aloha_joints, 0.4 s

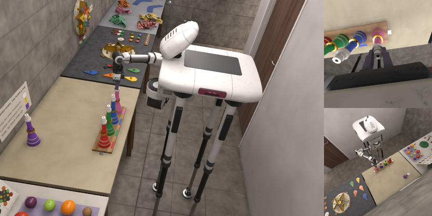R joints 103 98 -74 130 -74 97 -155, 523 -210 231, 0 0 -100, 8 -100 0, 23. Torso joints 663. Base. Camera 197 1242 1301, 0 -77 -63, -99 -10 12
[1.791, 1.704, -1.295, 2.266, -1.292, 1.691, -2.708, 0.21, 0.663, 0.000, 0.000, 0.000]

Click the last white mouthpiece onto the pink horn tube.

[1.791, 1.701, -1.301, 2.269, -1.299, 1.688, -2.707, 0.48, 0.663, 0.000, 0.000, 0.000]
